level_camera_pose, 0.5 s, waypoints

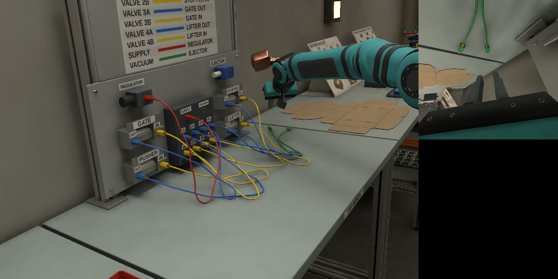R 220 358 1465, -10 69 72, -99 0 -14, 23. Camera 472, -2 31 95, 100 7 0
R555590616490569572401500486023

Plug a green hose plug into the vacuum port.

R552605624497567574400500495023
